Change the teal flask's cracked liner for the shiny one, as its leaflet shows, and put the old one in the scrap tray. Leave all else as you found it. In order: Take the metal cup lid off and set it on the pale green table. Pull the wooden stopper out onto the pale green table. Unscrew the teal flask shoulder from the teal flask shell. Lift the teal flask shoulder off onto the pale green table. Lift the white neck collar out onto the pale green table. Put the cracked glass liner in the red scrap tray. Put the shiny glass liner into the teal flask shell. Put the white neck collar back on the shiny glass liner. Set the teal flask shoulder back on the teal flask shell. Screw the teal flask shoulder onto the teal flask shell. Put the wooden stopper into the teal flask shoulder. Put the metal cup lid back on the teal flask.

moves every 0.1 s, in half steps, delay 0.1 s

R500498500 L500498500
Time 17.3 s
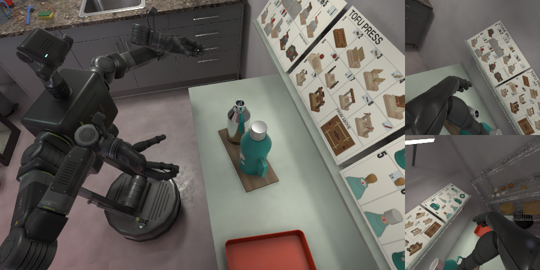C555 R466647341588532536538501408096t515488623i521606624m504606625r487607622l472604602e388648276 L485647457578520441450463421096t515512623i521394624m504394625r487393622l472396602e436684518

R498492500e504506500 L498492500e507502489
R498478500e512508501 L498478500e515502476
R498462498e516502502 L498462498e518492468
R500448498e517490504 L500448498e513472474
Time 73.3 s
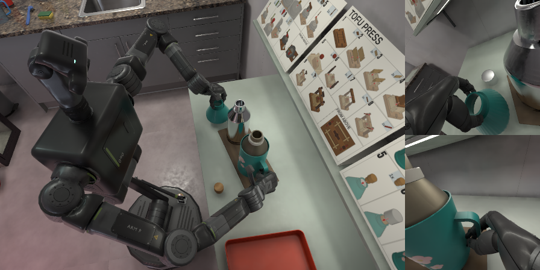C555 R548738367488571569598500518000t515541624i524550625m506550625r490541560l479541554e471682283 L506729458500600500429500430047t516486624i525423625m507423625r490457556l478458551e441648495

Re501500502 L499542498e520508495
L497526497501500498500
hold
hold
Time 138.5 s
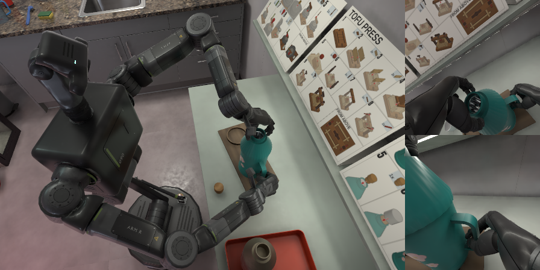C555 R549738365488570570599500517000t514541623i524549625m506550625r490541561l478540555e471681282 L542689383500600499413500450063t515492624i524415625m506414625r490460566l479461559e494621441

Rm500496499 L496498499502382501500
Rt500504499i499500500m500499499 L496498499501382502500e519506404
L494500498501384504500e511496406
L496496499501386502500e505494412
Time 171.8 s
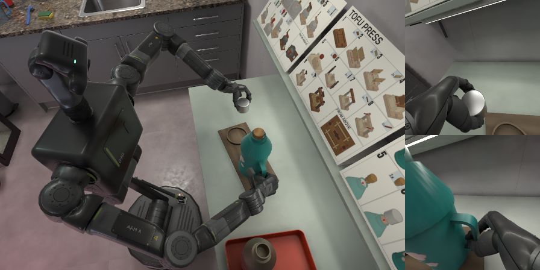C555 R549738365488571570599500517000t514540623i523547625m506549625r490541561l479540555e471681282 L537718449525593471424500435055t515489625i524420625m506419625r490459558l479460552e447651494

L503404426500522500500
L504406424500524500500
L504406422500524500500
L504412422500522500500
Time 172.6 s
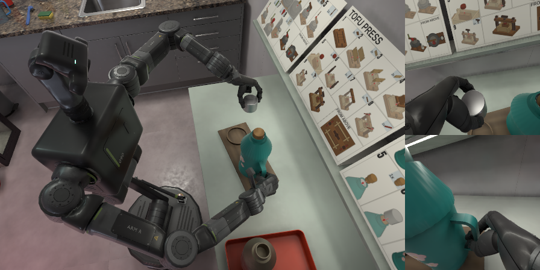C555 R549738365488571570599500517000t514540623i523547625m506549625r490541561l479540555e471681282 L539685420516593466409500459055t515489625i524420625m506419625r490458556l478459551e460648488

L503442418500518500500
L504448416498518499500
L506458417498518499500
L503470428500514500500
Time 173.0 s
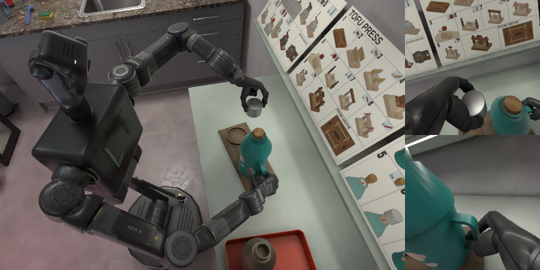C555 R549738365488571570599500517000t514540623i523547625m506549625r490541561l479540555e471681282 L540675404511593464404500470055t515489625i524420625m506419625r490458556l478459551e471646481

L502482447500510500500
Ri500499499m500496499 L500490469500506500500
L497494487
hold
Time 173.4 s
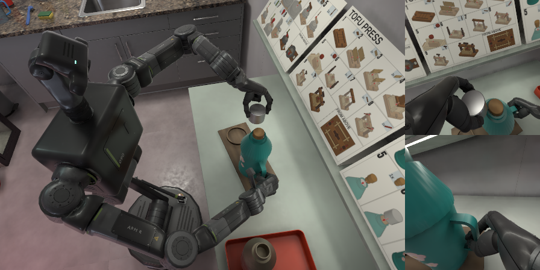C555 R549738365488571570599500517000t514539623i523546624m506548625r490541561l479540555e471681282 L541673397509593464403500475055t515489625i524420625m506419625r490458556l478459551e476646477

Ri501504501m500500499
Ri501504501
hold
hold
R496500499 L500498475
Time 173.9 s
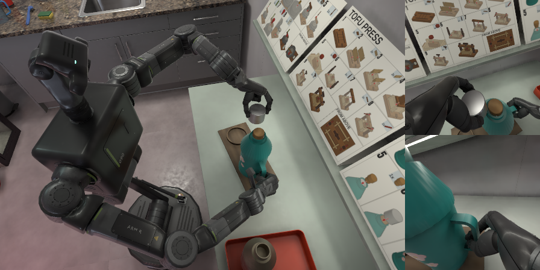C555 R549738365488571570599500517000t514540623i523547624m506549625r490541561l479540555e471681282 L541673397509593464403500475055t515489625i524420625m506419625r490458556l478459551e476646477

R496502499 L502500455e531494469
L504500437
L507502436
L503518451
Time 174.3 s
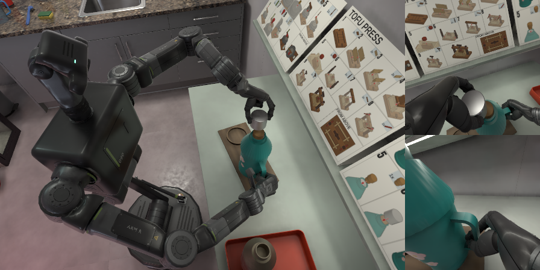C555 R549739365488571570599500517000t514540623i523547624m506549625r490541561l479540555e471681283 L542673386509593464403500475055t515489625i524420625m506419625r490458556l478459551e483645469

R498498499 L499532471
L497536489
L497532497
L496530499
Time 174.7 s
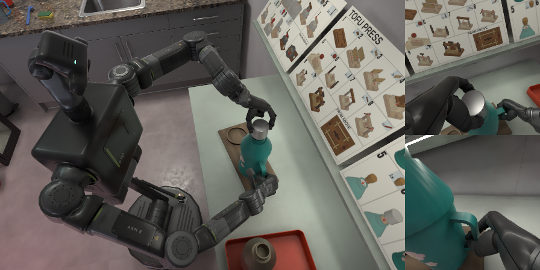C555 R549739365488571570599500517000t514540623i523547624m506549625r490541561l479540555e471681283 L542680383509593463403500475055t515489625i524420625m506419625r490458556l478459551e485648467

L498526499
L497522497
L497518497
L497516497
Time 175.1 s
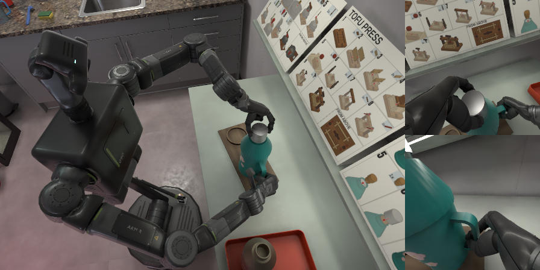C555 R549739365488571570599500517000t514540623i523547624m506549625r490541561l479540555e471681283 L542685383509593464403500475055t515489625i524420625m506419625r490458556l478459551e484651468

L498514499
L498516499
L499520498
L499520498
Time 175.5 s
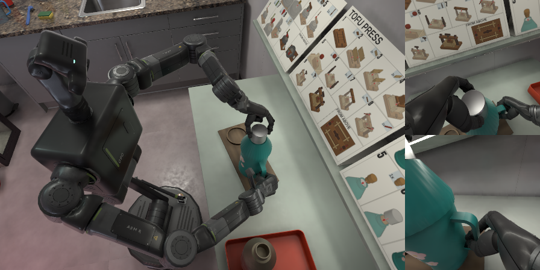C555 R549739365488571570599500517000t514540623i523547624m506549625r490541561l479540555e471681283 L542686383510592463403501475054t516489625i524420625m507419625r490458556l478459551e484652468

hold
Lt501460489m499520495r500499499l500499499
R501498498
hold
hold
hold
R501500498
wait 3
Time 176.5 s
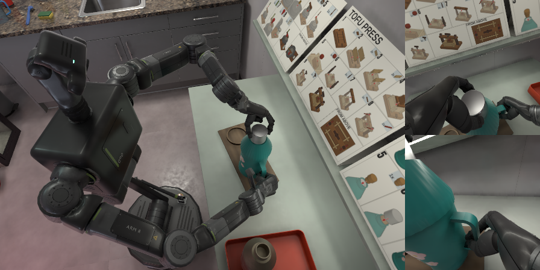C555 R549739365488571570599500517000t514540623i523547625m506549625r490541561l479540555e471681283 L542686383510592463403501475054t516489624i524420625m506419625r490457556l478458551e484652468

R501498498 L497510497e499498502
L497502497e502492499
L497496497
L497490497
L497488497
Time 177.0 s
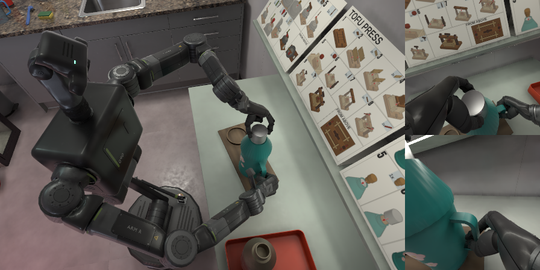C555 R549739365488571570599500517000t514540623i524547625m506549625r490541561l479540555e471682283 L542686383509593463403500475054t515489624i524420625m506419625r490457556l478458551e484650468

Ri500499499m500496499
hold
hold
hold
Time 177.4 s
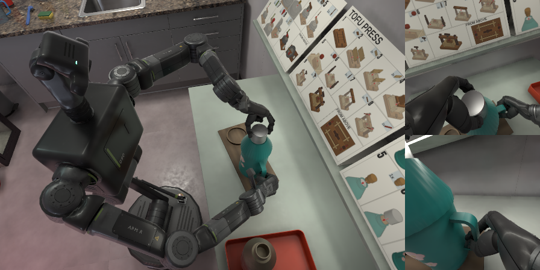C555 R549739365488571570599500517000t514539624i523545624m507548625r490541561l479540555e471681282 L542686383509593464403499475055t514489624i523420625m506419625r490457556l478458551e484650467

Rt500501499i501504501m500501500 Lt501479497i500510499m500511498
Rt500490501i504515504m501513502r500500502l500500501 Lt501500500i500500501m500501500
Rt500477501i503529503m502526501r499500503l500500502 Lt501501500i500499500m500499500
Rt500475500i502529501m500527500r499501503l500500503 Lt501501500i499499500m500499500
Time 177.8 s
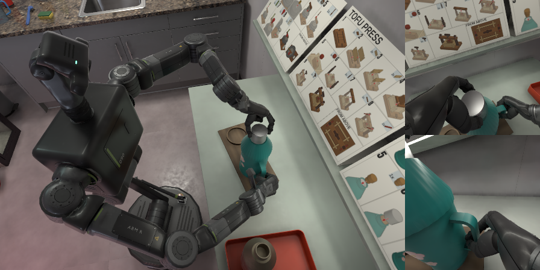C555 R549739365488571570599500517005t514534624i525552626m507555626r490541562l479540556e471681282 L542685383509593463403500475058t513491624i524419626m506418625r490457556l478458551e484650467

Ri500520499m499519499r500500502 Lt501501500i500498500m500498500
Rt501493499i498511498r500500502 Lt500502500i500498500m500498500
Rt501499500l500499501 Lt501507500i500492500m500492500r500501504l500501503
Rr500499501 Lt501511500i500485499m500485499r500501503
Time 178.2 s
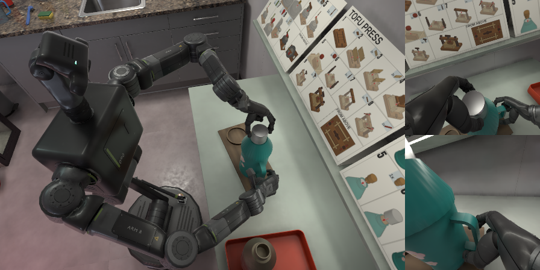C555 R549739365488571570599500517051t514513624i525578626m507579626r490541565l479540558e471681282 L542685383509593463403500475063t514493624i524416626m506414625r490457556l478458551e484650468

Rr500499501 Lt501508500i500489500m500490500r500502507l501502506
Lt500503500i500497500m500497500r500501504l500501503
Lm500503500l500500503
Rt500501501 Lt500499500r500500502l500500502
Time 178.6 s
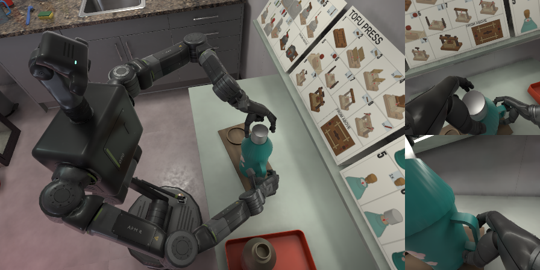C555 R549739365488571570599500517051t515513624i524580625m507580626r490540566l478539559e471681283 L542685383509593463403500475082t515501624i524405626m506404625r490459562l478460556e484650468

R498490491 L495488503r500500502
R502476478 L494470509r500500502
R502460463 L493452517r500500502l501500501
R499450456 L492440521
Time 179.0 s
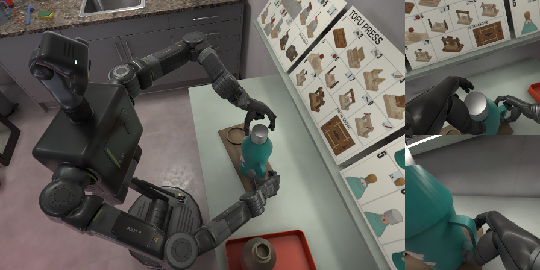C555 R550735361488571570599500517050t515514625i524580625m507580626r490540566l478539559e471679279 L542680385509593463403500475080t515501624i524405626m506406625r490460565l478460558e483648469

R487442455 L488434522
R470434457 L484432523l500501501
R453428460 L475430522
R444426462e484420429 L467424524e483466518
